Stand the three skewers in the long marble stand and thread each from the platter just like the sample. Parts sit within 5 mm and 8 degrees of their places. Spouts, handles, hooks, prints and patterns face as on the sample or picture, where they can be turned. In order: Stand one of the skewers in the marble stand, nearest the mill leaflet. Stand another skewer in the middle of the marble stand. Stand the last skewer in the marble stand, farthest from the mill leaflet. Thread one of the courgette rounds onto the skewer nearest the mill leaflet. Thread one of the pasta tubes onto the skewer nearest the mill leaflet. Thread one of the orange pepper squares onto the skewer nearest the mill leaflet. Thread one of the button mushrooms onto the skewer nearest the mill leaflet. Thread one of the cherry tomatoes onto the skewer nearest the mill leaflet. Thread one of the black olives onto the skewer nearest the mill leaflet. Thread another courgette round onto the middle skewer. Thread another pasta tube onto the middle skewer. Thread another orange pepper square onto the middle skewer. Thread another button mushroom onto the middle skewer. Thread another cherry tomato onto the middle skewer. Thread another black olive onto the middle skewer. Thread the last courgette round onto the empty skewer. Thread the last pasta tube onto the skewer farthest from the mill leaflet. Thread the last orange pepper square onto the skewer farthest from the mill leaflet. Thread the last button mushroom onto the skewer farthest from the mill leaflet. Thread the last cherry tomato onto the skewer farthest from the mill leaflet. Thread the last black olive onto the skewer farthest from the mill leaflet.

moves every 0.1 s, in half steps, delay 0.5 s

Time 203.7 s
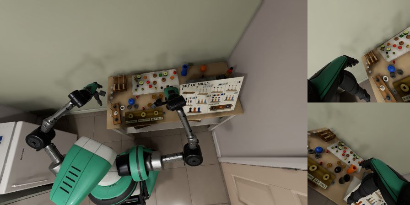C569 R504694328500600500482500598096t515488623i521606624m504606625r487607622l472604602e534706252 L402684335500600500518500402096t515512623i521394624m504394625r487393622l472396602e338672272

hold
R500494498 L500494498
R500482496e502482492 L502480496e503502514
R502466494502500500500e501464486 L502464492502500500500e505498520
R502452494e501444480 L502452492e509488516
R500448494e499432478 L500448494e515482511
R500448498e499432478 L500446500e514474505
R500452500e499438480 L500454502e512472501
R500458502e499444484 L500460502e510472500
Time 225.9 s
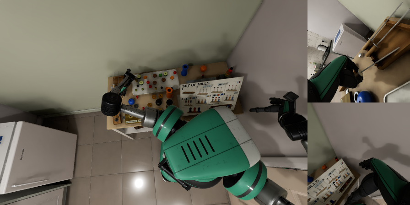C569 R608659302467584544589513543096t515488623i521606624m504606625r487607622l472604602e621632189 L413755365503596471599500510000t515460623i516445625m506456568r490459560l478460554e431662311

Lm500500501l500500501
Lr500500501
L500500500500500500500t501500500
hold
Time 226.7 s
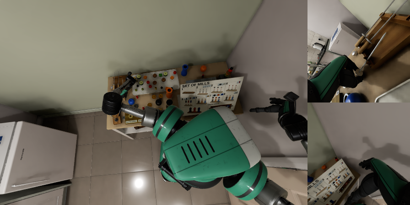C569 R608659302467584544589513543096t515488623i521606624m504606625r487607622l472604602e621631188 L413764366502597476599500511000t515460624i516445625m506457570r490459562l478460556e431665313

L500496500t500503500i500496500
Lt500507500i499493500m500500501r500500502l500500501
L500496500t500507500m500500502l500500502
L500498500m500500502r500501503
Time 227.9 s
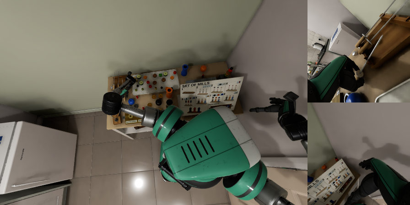C569 R608659302467584544589513543096t515488623i521606624m504606625r487607622l472604602e621631188 L413763366502597475599500511009t515470624i515436625m507457574r490460565l478461559e431664313

hold
Lt500496500i500503500
hold
Li500504500
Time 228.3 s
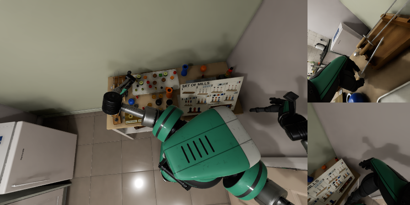C569 R608659302467584544589513543096t515488623i521606624m504606625r487607622l472604602e621631188 L413761366502596472599501512009t515470624i515436625m507457574r491460566l479461560e431665313

Lt499497500i500504500
Lt500497500
Lt500501500i500501500
L500492500504500500500t501493498i501507498m500500499r500500499l500499499
L500482500508500502500t502486495i503514495m500500497r500500497l500500497
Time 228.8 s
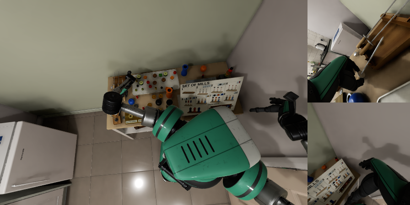C569 R608659302467584544589513543096t515488623i521606624m504606625r487607622l472604602e621631188 L413761366502596472599501511004t515467624i515439625m507457574r491460566l479461560e431665313

L500470498514500501500t502481493i503518493l501500497
L500460496518500501500m500500497r499500497l501500497
L500464496516500501500t502482494i503518493m500500497r499500497l501499497
L500476498512500499500m500500497
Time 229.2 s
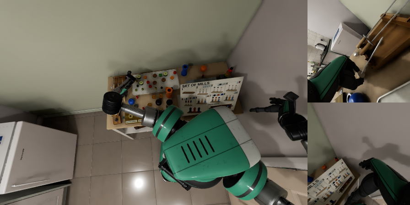C569 R608659302467584544589513543096t515488623i521606624m504606625r487607622l472604602e621631188 L413761366502596472599501511003t515467624i516440626m507457574r491460566l479461560e431664313

L500488500506500500500m500500497r500500497l500500498
Lm500500497r500499497l500500498
hold
Lm500500497r500499498l500499498
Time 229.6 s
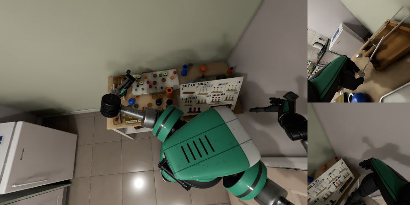C569 R608659302467584544589513543096t515488623i521606624m504606625r487607622l472604602e621631188 L413756366501598481599501512000t515464623i516442625m507456571r490460563l479461557e430661307

hold
hold
L510490510500506500500t503483493i502519492m500499498r500499499l500499499
L521480521498512500500
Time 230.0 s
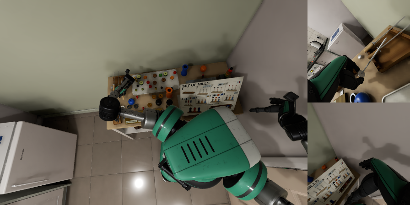C569 R608659302467584544589513543096t515488623i521606624m504606625r487607622l472604602e621631188 L413752366501599487599500511000t515464624i518441625m507456567r490459559l479460554e430659303

L540462536498520500500
L556448551496530500500
L567438559496536500500
L571438561496538498500e501510520
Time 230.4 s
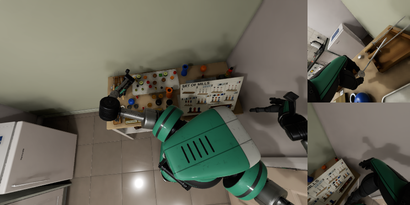C569 R608659302467584544589513543096t515488623i521606624m504606625r487607622l472604602e621631188 L413752366501599486599500511000t515464624i518441625m507456564r490459557l478459552e430659303

L575438561496538496500
L577440557496538496500t504483494r500499499
L580444550496538494500
L584448546496538492500
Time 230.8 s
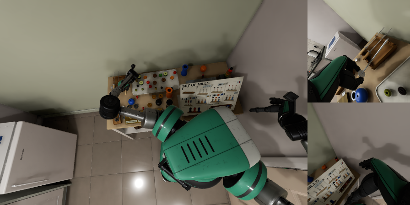C569 R608659302467584544589513543096t515488623i521606624m504606625r487607622l472604602e621631188 L422743375498599484600501493000t516464623i519441625m507455563r490458557l478459551e431658305

L588452542498536490500
L590456536497536488500
L589462530497536486500
L591466526497536484500
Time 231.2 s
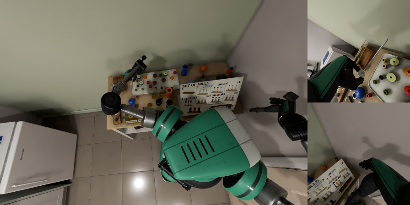C569 R608659302467584544589513543096t515488623i521606624m504606625r487607622l472604602e621631188 L440729388496598481593497463000t516464623i519441625m507455563r490457556l478459551e432661312

L595470520499534482500
L597476514499534480500t505483494
L598484506499534478500
L600488501501532478500
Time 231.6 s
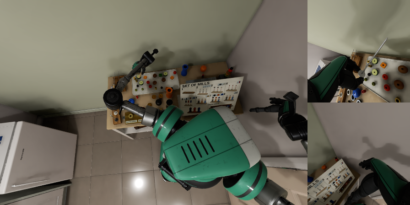C569 R608659302467584544589513543096t515488623i521606624m504606625r487607622l472604602e621631188 L457720396498598480581490442000t516464623i519442625m507455563r490457556l478459551e433664318

L600492497503530476500
L600498491503530476500
L600504487503530474500
L601510483503528474500
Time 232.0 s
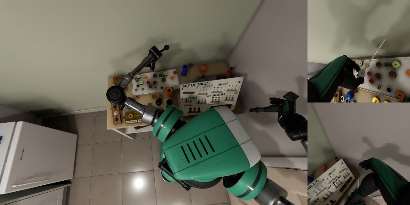C569 R608659302467584544589513543096t515488623i521606624m504606625r487607622l472604602e621631188 L478715400505597478561480424001t517464624i519442625m507455563r490457556l478459551e435669325

L601514481505528472500
L601518477505528472500
L599522475505526472500
L599528475507524472500
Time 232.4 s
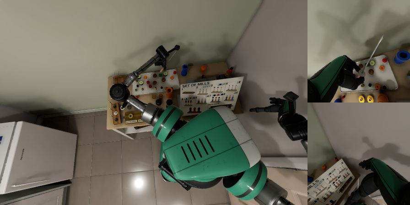C569 R608659302467584544589513543096t515488623i521606624m504606625r487607622l472604602e621631188 L500714399516596477538473412001t518464624i519442625m507455563r490457556l478459551e437674331

L597532478507524470500
L597534478507524470500
L597536480509524470500
L597538484509524470500
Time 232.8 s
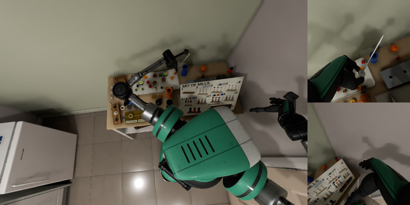C569 R608659302467584544589513543096t515488623i521606624m504606625r487607622l472604602e621631188 L525718394532592475511470405001t518464624i519442625m507455563r490457556l478459551e440678337

L596542488509524470500
L596544494507524470500
L596544504507524470500
L593542514505524470500e552556534
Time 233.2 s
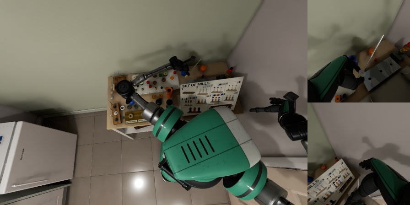C569 R608659302467584544589513543096t515488623i521606624m504606625r487607622l472604602e621631188 L543724390544586473490475404001t518464624i519442625m507455563r490457556l478459551e443681340

L589540526503522470500
L584536534503520472500
L561528531501516480500
L537518524501510488500
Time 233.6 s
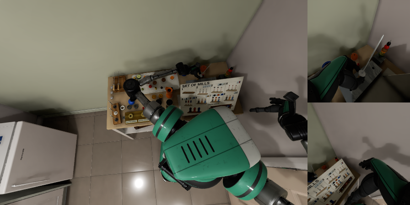C569 R608659302467584544590513543096t515488623i521606624m504606625r487607622l472604602e621631188 L565732388556576468468484407001t518464624i519442625m507455563r490457556l478459551e449690347

L517508515502504494500
hold
hold
hold
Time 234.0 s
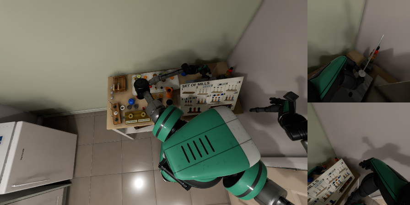C569 R608659302467584544590513543096t515488623i521606624m504606625r487607622l472604602e621632189 L585740393564564458449495414001t518464624i519442625m507455563r490457556l478459551e465705355

hold
hold
hold
L512512489502500500500
